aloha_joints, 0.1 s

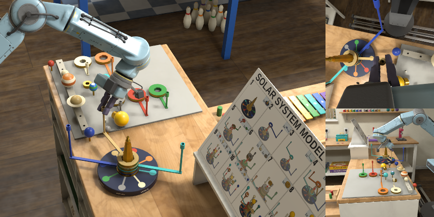R joints -23 51 -39 80 -30 110 106, 549 -33 155, -59 -27 -76, -42 91 0, 12. Torso joints 494. Base. Camera 239 -1226 1236, 29 70 -66, 94 -35 4
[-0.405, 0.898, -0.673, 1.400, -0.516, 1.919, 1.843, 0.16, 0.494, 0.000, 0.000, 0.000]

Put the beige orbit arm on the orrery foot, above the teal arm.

[-0.406, 0.901, -0.674, 1.401, -0.513, 1.914, 1.848, 0.00, 0.494, 0.000, 0.000, 0.000]
